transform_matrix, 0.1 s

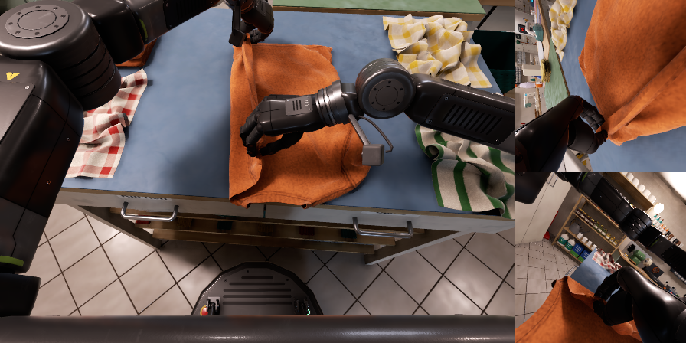R 363 -5 910, 0 39 -92, 1 92 39, 1, tips 16 41 122, 21 58 124, 4 58 124, -13 55 122, -28 56 109. L 720 24 897, 48 37 -80, -25 93 28, 1, tips 15 -40 123, 21 -56 125, 4 -56 125, -13 -52 122, -28 -54 110. Base. Head 0 56. Camera 113 -1 1298, 47 0 -88, 0 -100 0
right matrix: -1.000 0.008 0.001 0.363 0.008 0.922 0.388 -0.005 0.002 0.388 -0.922 0.910; gripper: 0.001; thumb: 0.016 0.041 0.122; index: 0.021 0.058 0.124; middle: 0.004 0.058 0.124; ring: -0.013 0.055 0.122; little: -0.028 0.056 0.109
left matrix: -0.843 -0.247 0.477 0.720 -0.062 0.927 0.371 0.024 -0.534 0.283 -0.797 0.897; gripper: 0.001; thumb: 0.015 -0.040 0.123; index: 0.021 -0.056 0.125; middle: 0.004 -0.056 0.125; ring: -0.013 -0.052 0.122; little: -0.028 -0.054 0.110
base: 0.000 0.000 0.000
head: -0.002 0.979

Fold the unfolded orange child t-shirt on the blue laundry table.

right matrix: -1.000 0.009 0.000 0.363 0.008 0.914 0.405 -0.012 0.003 0.405 -0.914 0.901; gripper: 0.000; thumb: 0.016 0.045 0.121; index: 0.020 0.054 0.123; middle: 0.004 0.057 0.124; ring: -0.013 0.054 0.122
left matrix: -0.843 -0.255 0.473 0.721 -0.064 0.922 0.383 0.022 -0.534 0.293 -0.793 0.893; gripper: 0.000; thumb: 0.015 -0.042 0.122; index: 0.021 -0.056 0.124; middle: 0.004 -0.056 0.124; ring: -0.013 -0.051 0.122
head: 0.000 0.978
